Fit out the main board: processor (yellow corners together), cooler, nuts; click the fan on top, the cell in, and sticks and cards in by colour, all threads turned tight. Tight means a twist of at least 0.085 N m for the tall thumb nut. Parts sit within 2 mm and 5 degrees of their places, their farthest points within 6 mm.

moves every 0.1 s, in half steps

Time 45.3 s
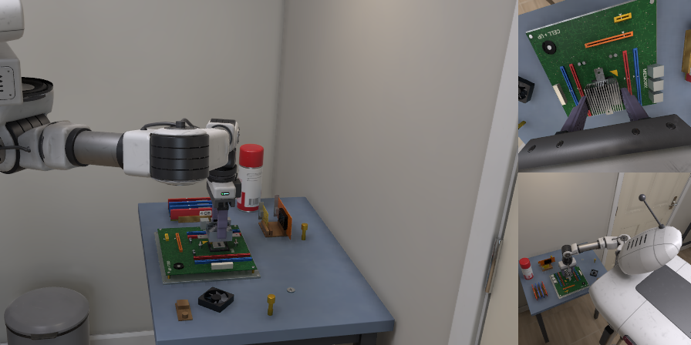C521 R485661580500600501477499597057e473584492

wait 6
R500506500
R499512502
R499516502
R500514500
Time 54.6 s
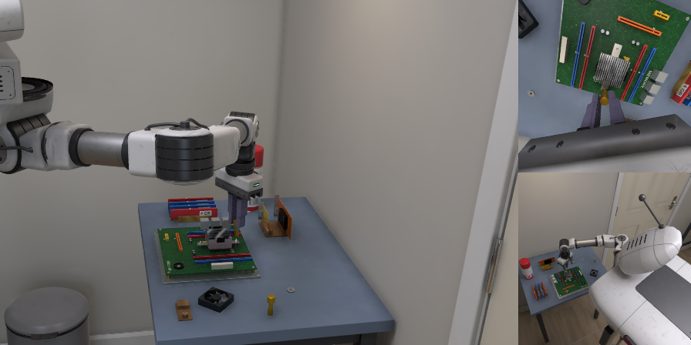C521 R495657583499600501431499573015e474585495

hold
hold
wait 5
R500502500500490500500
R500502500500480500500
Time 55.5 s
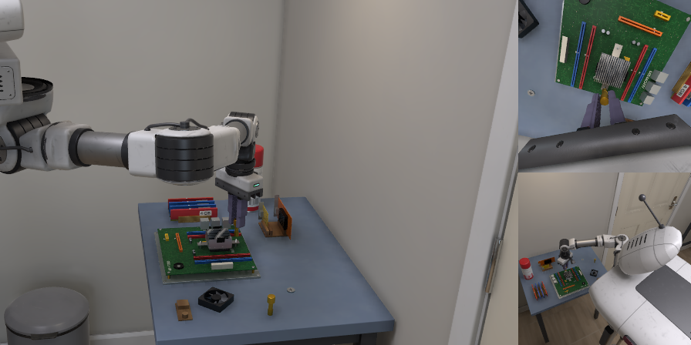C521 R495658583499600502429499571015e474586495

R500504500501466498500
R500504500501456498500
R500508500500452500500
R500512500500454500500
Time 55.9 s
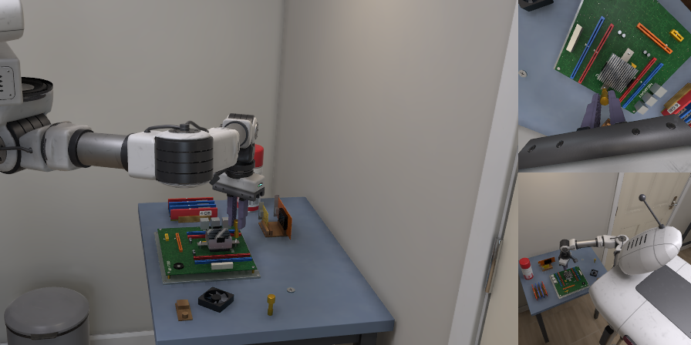C521 R495659583500600502412499548015e474587495

R500514500500466500500
R500512500500482500500
R500508500500492500500
hold
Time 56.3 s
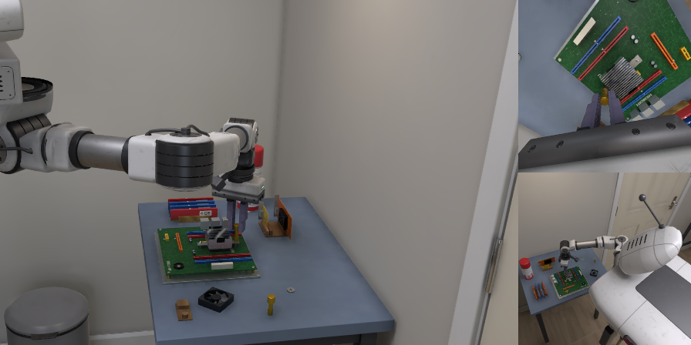C521 R495661583500600502405499532015e475588495

hold
R502504501500524500500
R502504501500552500500
R502504501500582500500
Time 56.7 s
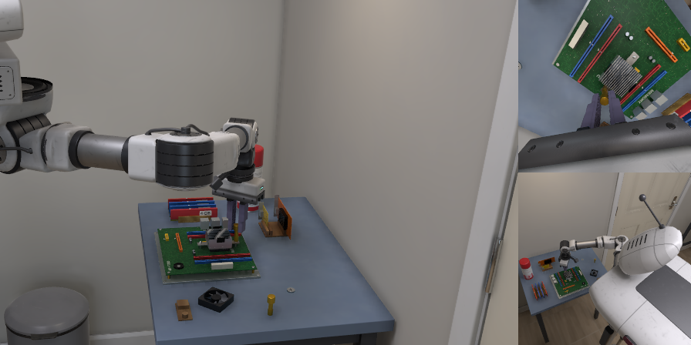C521 R495661583500600502409499542015e475588495

R502504501500604500500e500502497
R502504501501616498500
R502504501501618498500
R502504501502618501500
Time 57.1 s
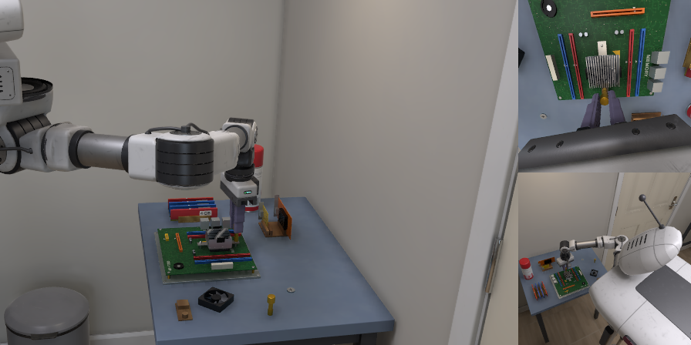C521 R495661583500600502471498596015e475587495

R502504501502618501500
R502502501500618500500
R502502501500618500500
R502502501501620498500
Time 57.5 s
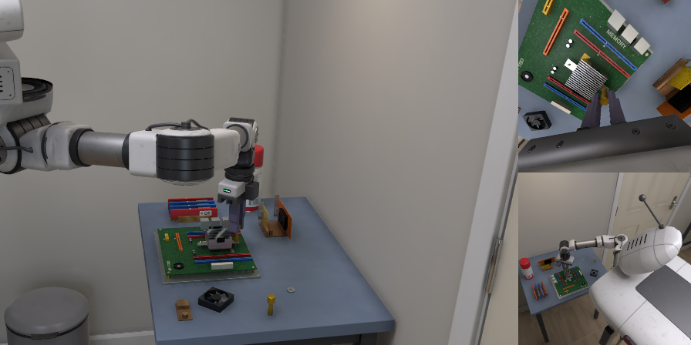C521 R495661583500600501552499585015e475586496

R502502501501620498500
R502502501500618500500
R503502500500616500500
R503502500501616498500
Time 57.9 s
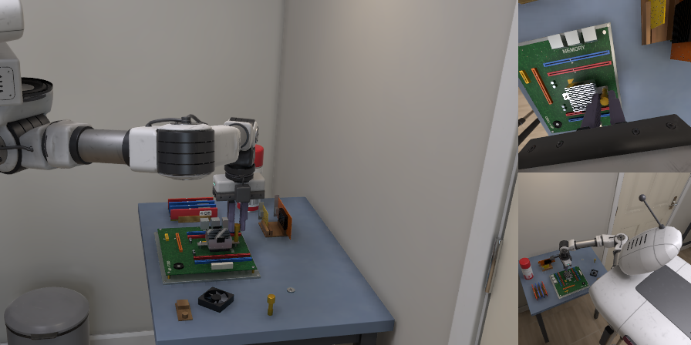C521 R495661583499600501596500527015e475584497

R502502501501616498500
R502502501500616500500e500498500
R503502500500616500500
R503502500501616498500
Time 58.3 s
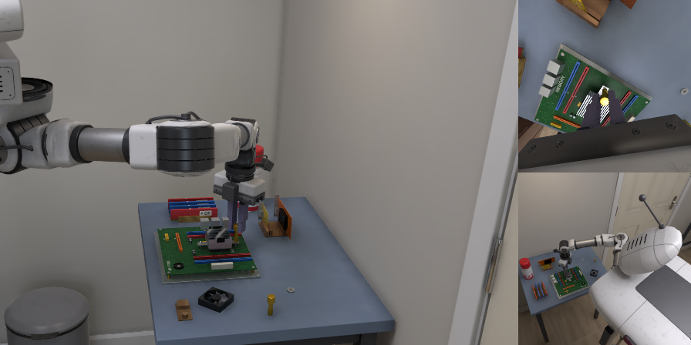C521 R495661583499600501578502437015e475582497

R501502498501616498500
R502502501501616498500
R502502501500616500500
R503502500500616500500
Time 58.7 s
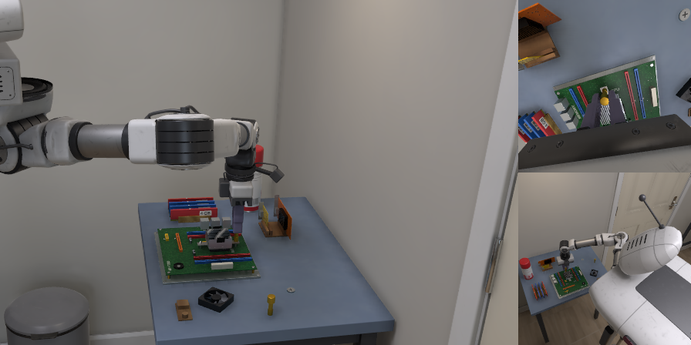C521 R495661583499600502515502401015e474580497

R503502500501616498500
R502502501501616498500
R502502501500616500500
R502502501503616500500
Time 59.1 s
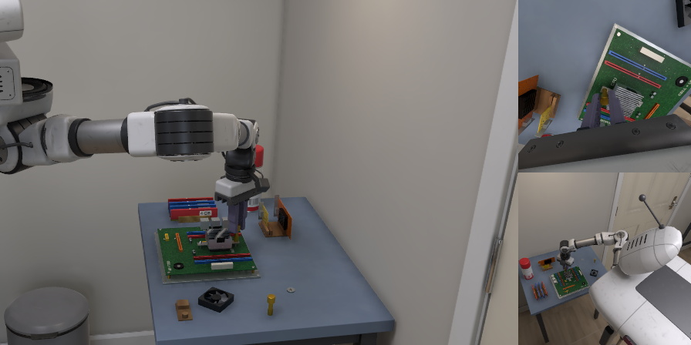C521 R495661583499600502436501423015e474576498

R502502501501612498500
R502502501500592500500
R502502501500566500500
R503502500501536498500
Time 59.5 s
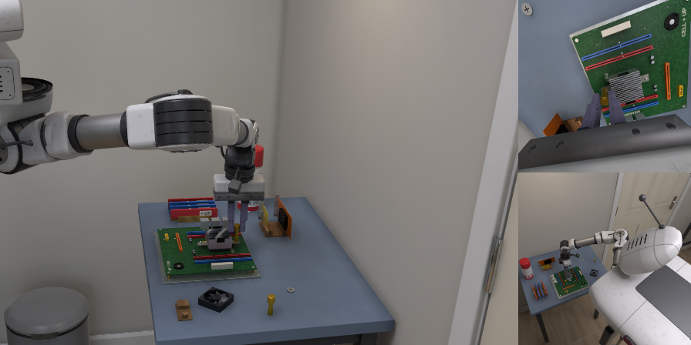C521 R495661583499600502400500490015e473573499

R503502500501514498510
R502502501500502500506
hold
hold
hold
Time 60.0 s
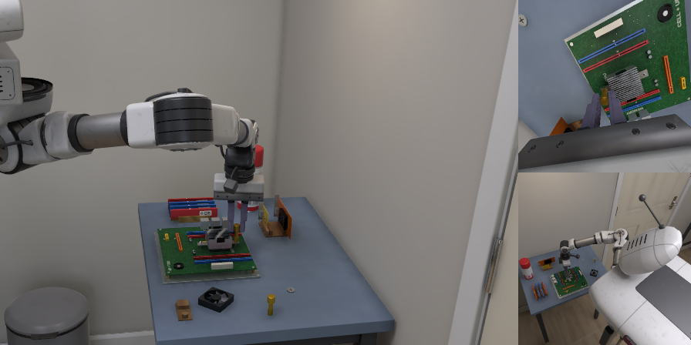C521 R495661583499600502400499496015e473573499

hold
hold
hold
hold
hold
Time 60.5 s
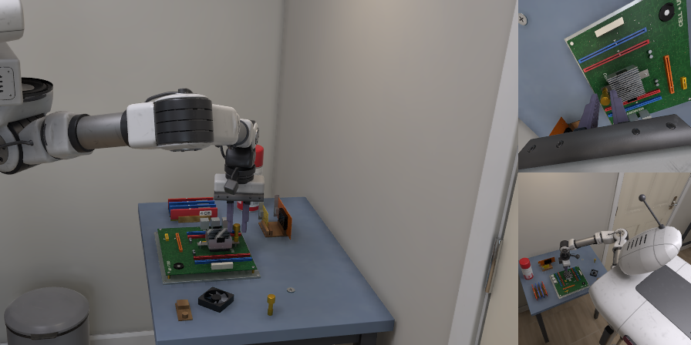C521 R495661583499600502400499496021e474573499

R500498500500476500500
R500500500500450500500e502516494
R500500500500420500500
R500500500500398500500
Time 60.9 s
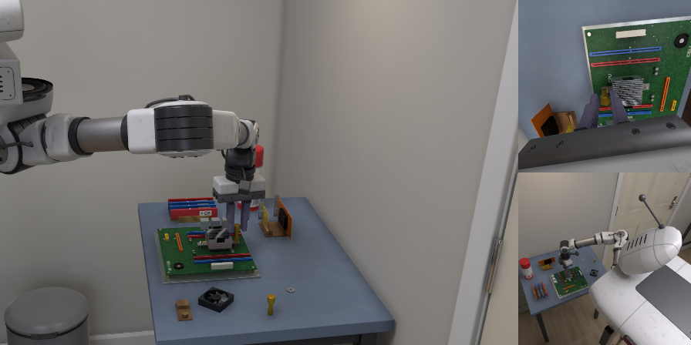C521 R495661583499600502411500454021e474575498

R500500500501386498500
R500500500500384497500
R498500499498384499500
R500500500498384499500
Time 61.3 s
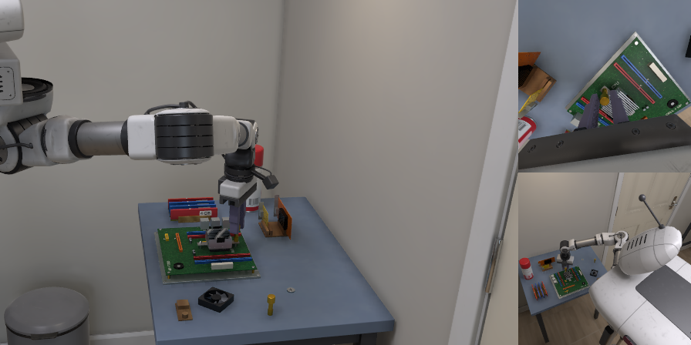C521 R495661583500600502475502403021e474578497

R500502500500384500500
R500502500500386500500
R500500500500386500500
R500500500500384500500e503518500
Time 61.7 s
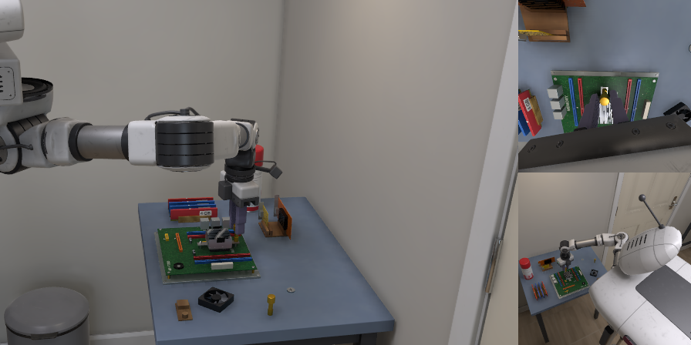C521 R495661583499600502555502417021e474581497

R500500500500384500500
R498500499500384500500
R498500499500384500500
R499500502500384500500
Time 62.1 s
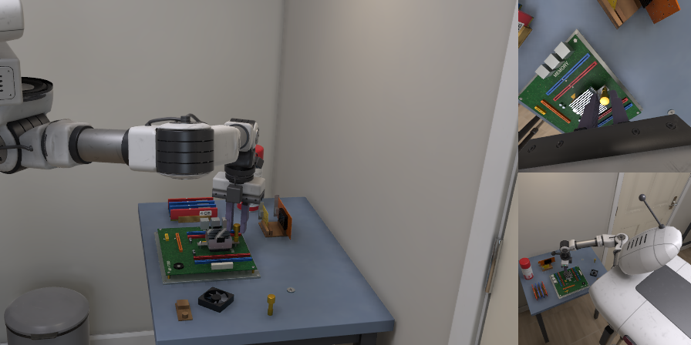C521 R495661583499600502599501486021e474583496

R500500500500384500500
R500500500500384500500
R500500500500386500500
R500500500500386500500
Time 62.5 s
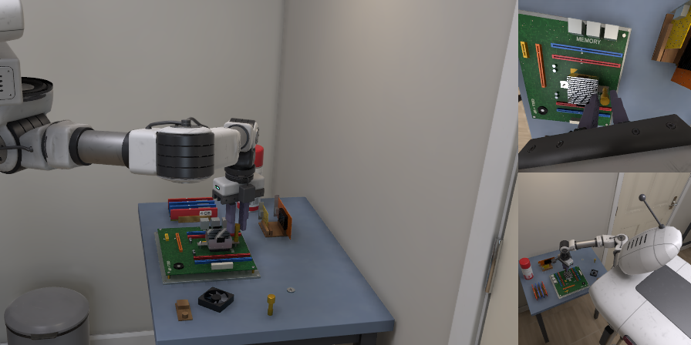C521 R495661583499600502583500556021e475585496

R500500500500384500500
R500500500500384500500e499512494
R500500500500384500500
R500502500500384500500
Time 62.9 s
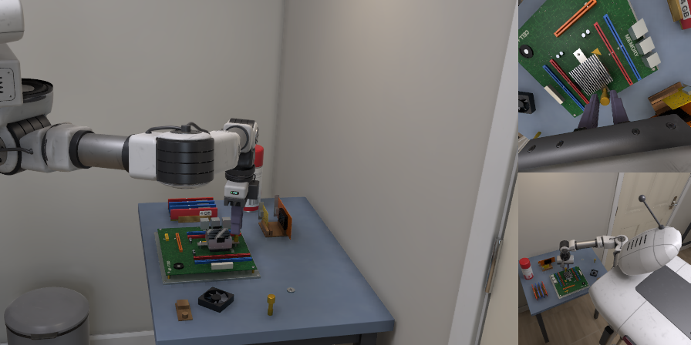C521 R495661583499600501503499600021e475587496

R499500502500384500500
R499500502500384500500
R500500500500384500500
R500500500500388500500
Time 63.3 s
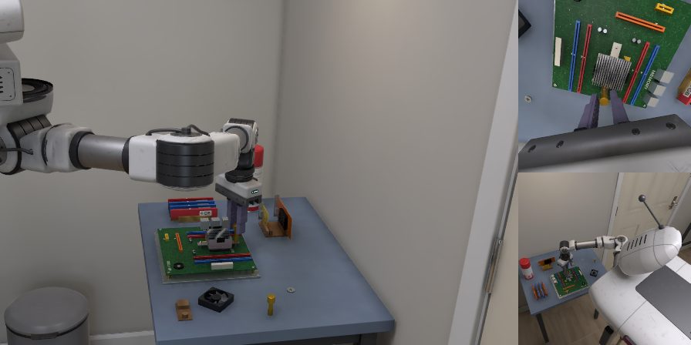C521 R495661583499600502434498576021e475588495

R500500500500408500500
R500500500500434500496
R500500500500464500500
hold
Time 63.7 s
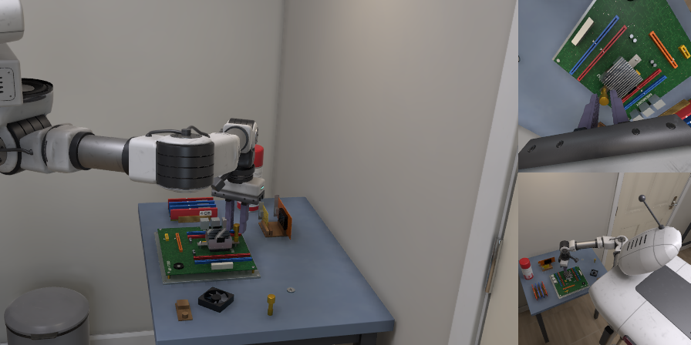C521 R495661583499600502406499534021e475589495

hold
R500500500500500500496
hold
R498500499500500500496
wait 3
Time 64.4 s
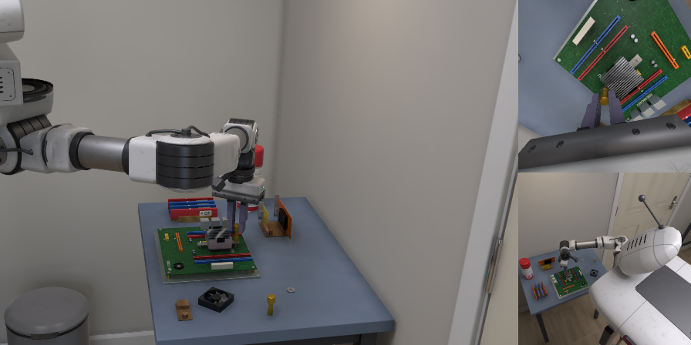C521 R495661583500600502406499533015e475588495

R498500499500524500500
R498500499500550500500
R498500499500580500500
R498500499500604500500e500502497
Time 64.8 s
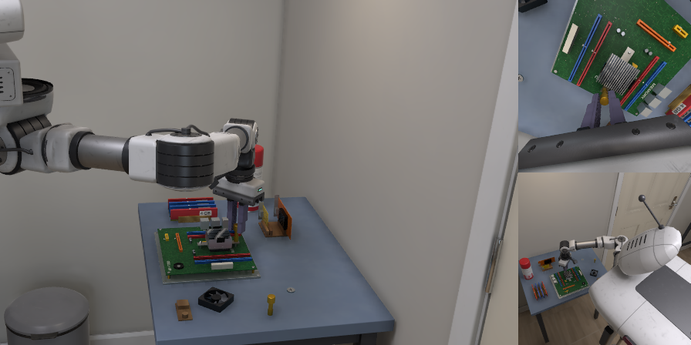C521 R495661583500600502421499562015e475588495

R498500499500616500500
R498500499500616500500
R500500500500616500500
R500500500502618501500
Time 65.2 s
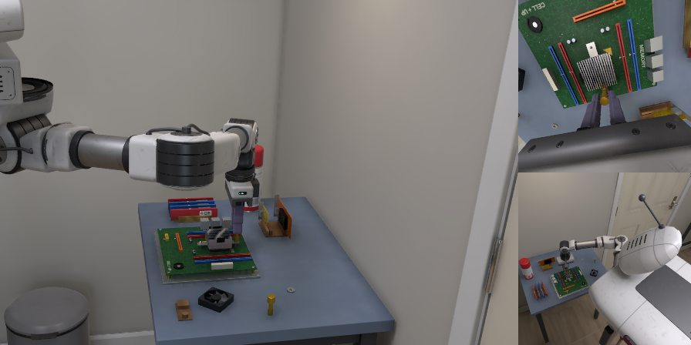C521 R495661583500600502482498598015e475588495

R500500500502618501500
R498500499500616500500
R498500499500616500500
R500500500500616500500
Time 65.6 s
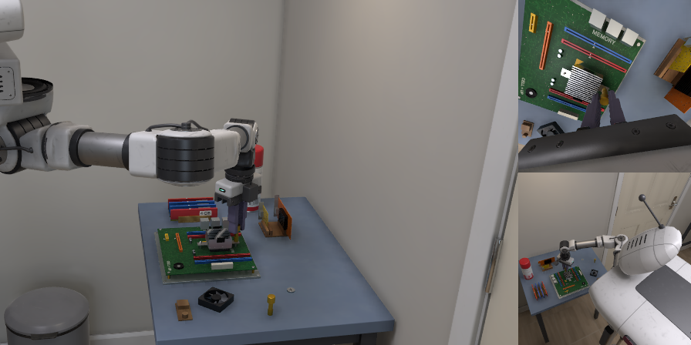C521 R495661583500600502562499578015e475586496

R500500500500616500500
R500500500500616500500
R500500500500614500500
R500500500500614500500
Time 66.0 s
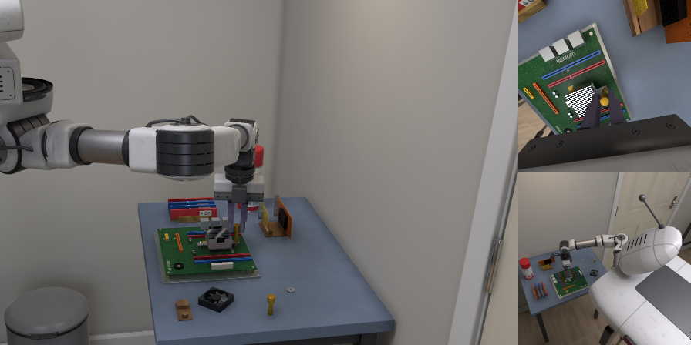C521 R495661583499600502600501495015e475584496

R500500500500616500500
R500500500500616500500
R500500500500616500500
R500500500500616500500
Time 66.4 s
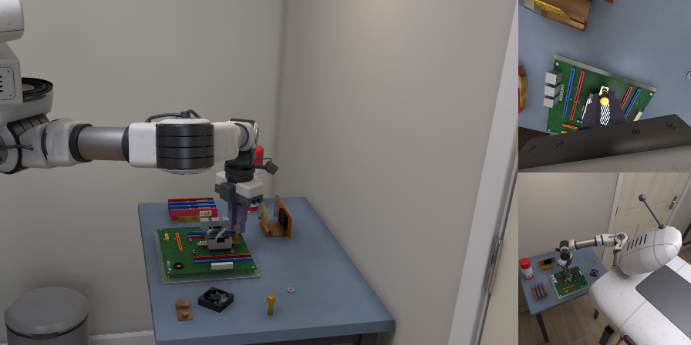C521 R495661583499600502563502422015e474581497

R500500500500616500500
R500500500500616500500e498492499
R500500500500614500500
R500500500500614500500
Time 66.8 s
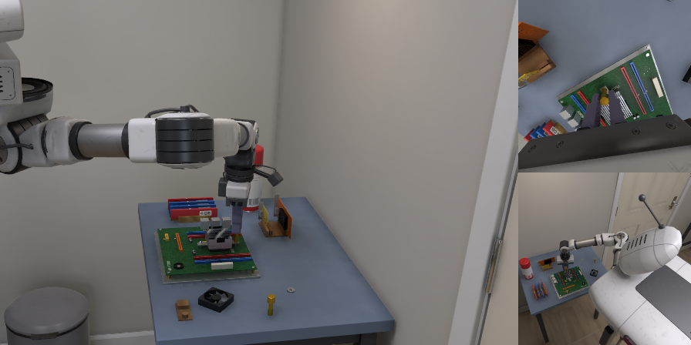C521 R495661583499600502484501401015e474579498

R500500500500616500500
R500500500500616500500
R500500500500616500500
R500498500500612500500
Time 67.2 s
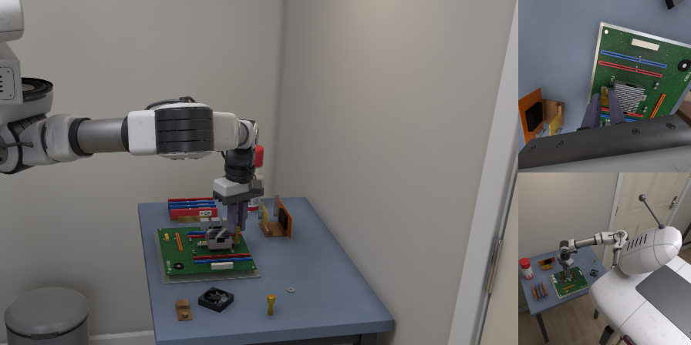C521 R495661583499600502415500447015e474576499

R500498500500592500500
R500498500500566500500
R500498500500536500500
R500498500500514500510
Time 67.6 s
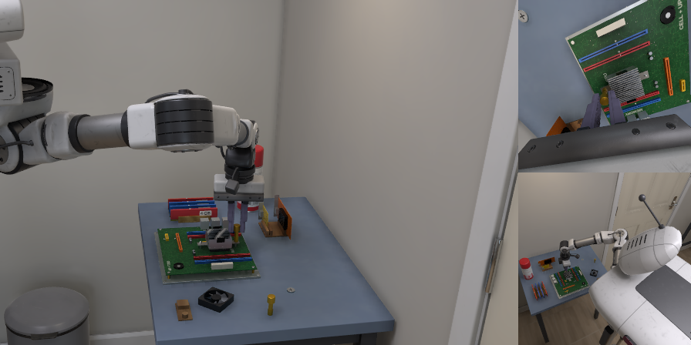C521 R495661583499600502400499493015e474573500

R500498500500502500506
hold
hold
hold
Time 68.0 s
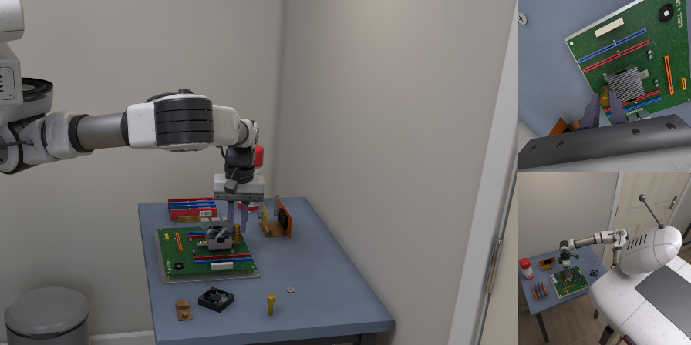C521 R495661583499600502400499495021e474573500

hold
hold
hold
R500500500500476500500e502514497
R500500500500450500500
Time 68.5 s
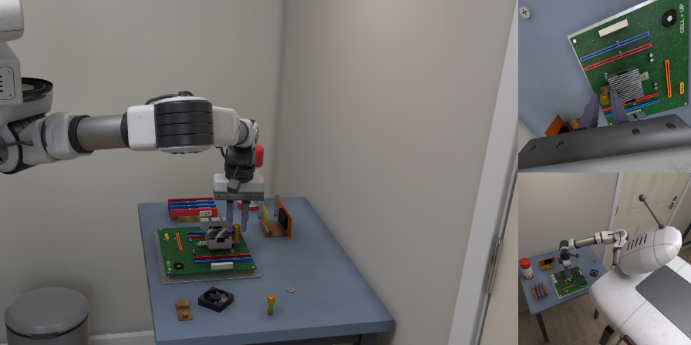C521 R495661583499600502401499484021e474574499

R501502498500420500500
R500502500500398500500
R500500500500388500500
R500500500500386500500
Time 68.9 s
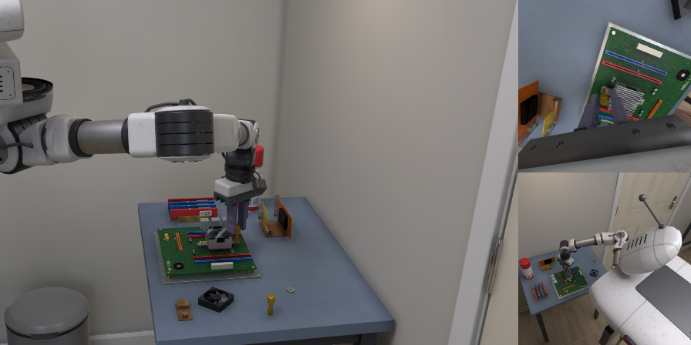C521 R495661583499600502437501422021e474577498

R500500500500384500500
R500500500500384500500
R500500500500384500500
R500502500500384500500
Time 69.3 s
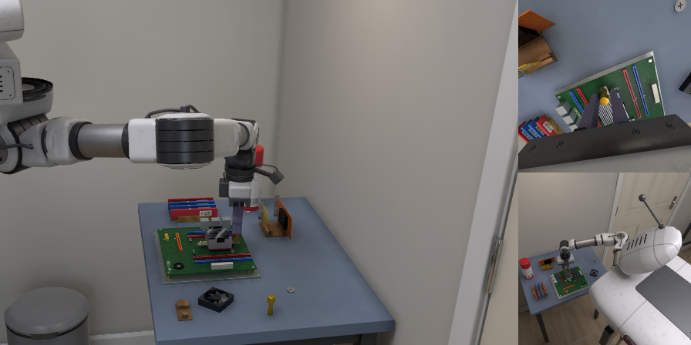C521 R495661583499600501506502400021e474580497

R499500502501384498500
R500500500501384498500
R500500500500384500500e500518493
R498500499499386502500
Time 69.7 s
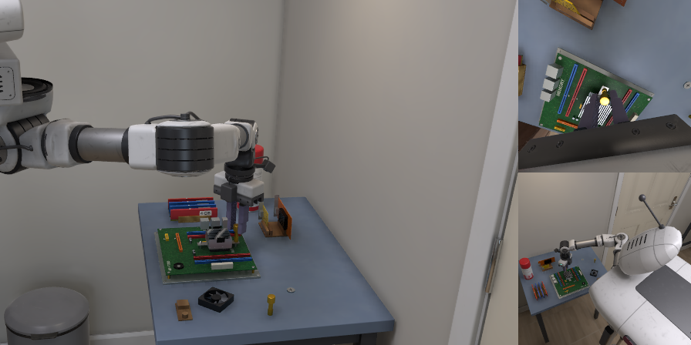C521 R495661583500600502579501439021e474582496

R500500500500386500500
R500500500500384500500
R500500500500384500500
R500500500500384500500
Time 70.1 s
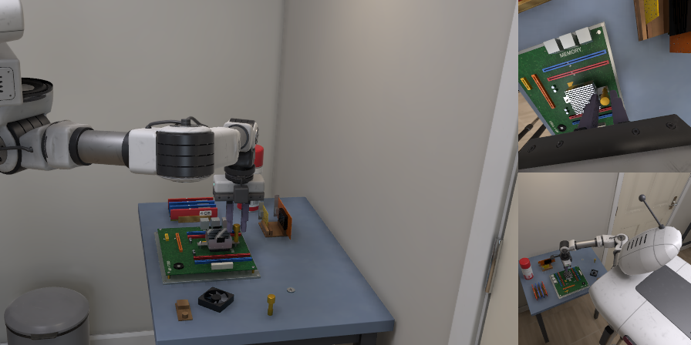C521 R495661583499600502596500528021e475585496

R500500500500384500500
R500502500500384500500
R500502500500386500500
R500500500500386500500
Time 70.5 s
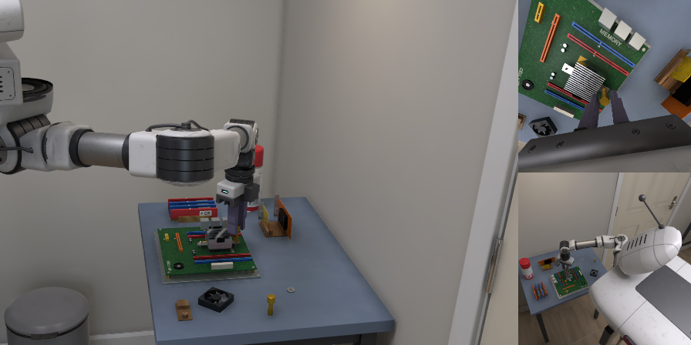C521 R495661583499600502543499590021e475586496

R500500500500384500500
R500500500500384500500
R500500500500384500500e502514501
R500500500500384500500
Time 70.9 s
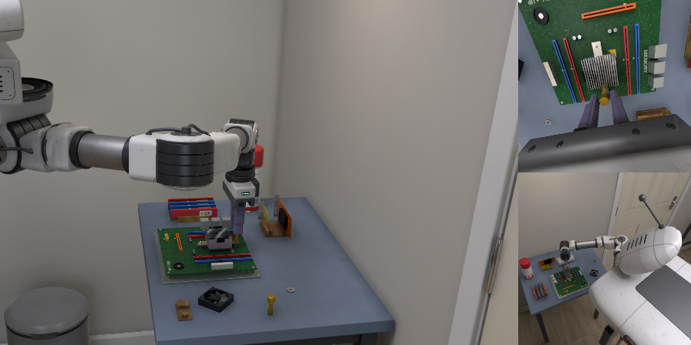C521 R495661583499600502471498596021e475588495

R500500500500384500500
R500500500500390500500
R499500502500408500500
R500500500500432500496
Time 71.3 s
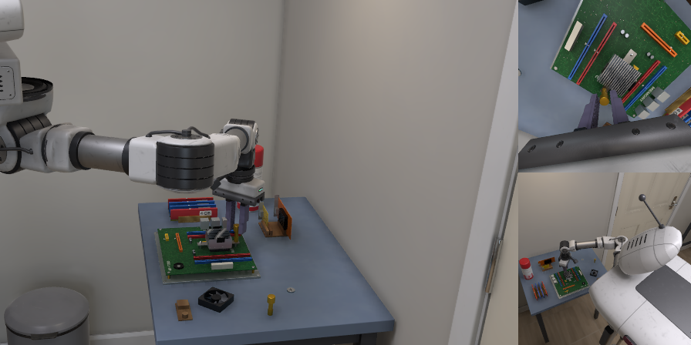C521 R495661583499600502413498548021e475589495

R500500500500464500500
R500500500500488500500
R500500500500498500496
hold
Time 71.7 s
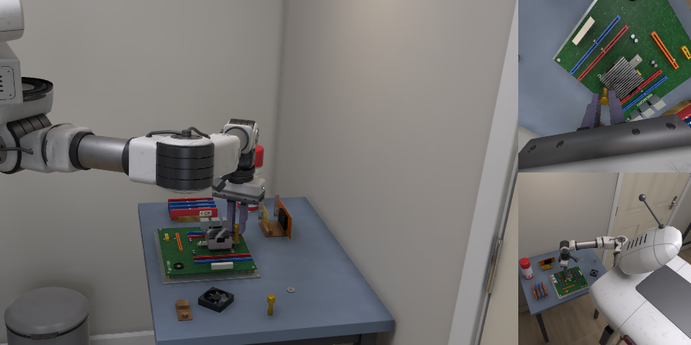C521 R495661583499600502406499533015e475589495

R500500500500500500496
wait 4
R499500502500524500500
R499500502500552500500
R500500500500580500500
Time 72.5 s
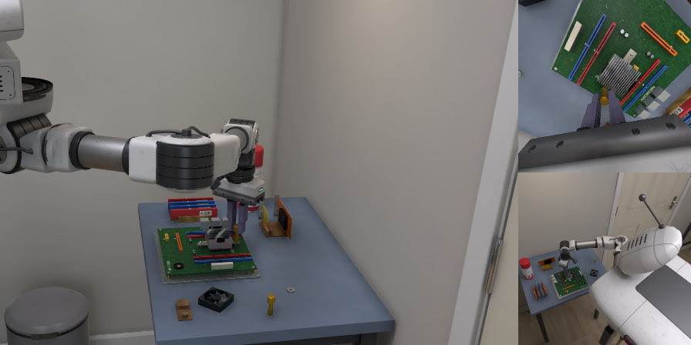C521 R495661583499600502417498556015e475589495

R500500500500602500500
R500500500500614500500
R500500500500616500500
R500500500500614500500e500500500
